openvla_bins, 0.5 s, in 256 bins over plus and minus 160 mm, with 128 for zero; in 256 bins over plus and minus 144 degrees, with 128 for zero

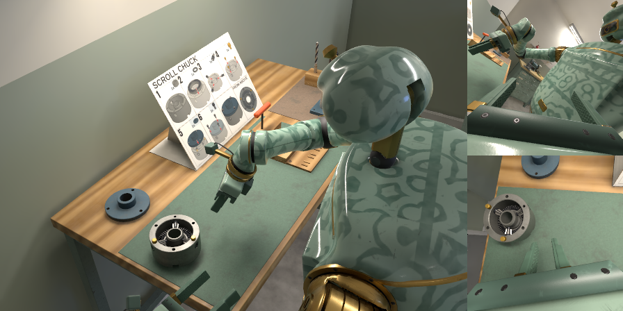R -40 119 1149, -42 66 63, 22 -59 77, 27. L -32 248 856, 72 -59 37, 50 6 -87, 110. Base. Camera 897, -2 -79 -62

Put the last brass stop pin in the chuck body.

180 82 192 128 141 135 62 128 128 128 128 128 128 255 128 128 128
